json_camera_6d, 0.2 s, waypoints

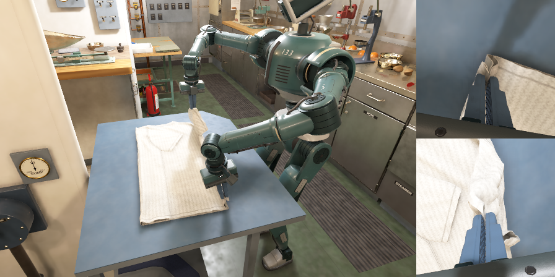R -74 -155 1225, 1 85 53, 96 -16 23, 3. L 53 191 869, 19 80 56, -94 31 -13, 4. Base. Camera 1490, 0 -85 -52
{"right": {"position": [-0.074, -0.155, 1.225], "rotation": [-0.282, -0.501, 0.818, 0.959, -0.157, 0.235], "gripper": 0.003}, "left": {"position": [0.053, 0.191, 0.869], "rotation": [0.286, 0.505, -0.815, -0.940, 0.315, -0.135], "gripper": 0.004}, "base": [0.000, 0.000, 0.000]}

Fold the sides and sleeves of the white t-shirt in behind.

{"right": {"position": [-0.094, -0.149, 1.222], "rotation": [-0.282, -0.501, 0.819, 0.959, -0.160, 0.232], "gripper": 0.006}, "left": {"position": [0.048, 0.191, 0.868], "rotation": [0.287, 0.506, -0.813, -0.934, 0.337, -0.120], "gripper": 0.006}, "base": [0.000, 0.000, 0.000]}
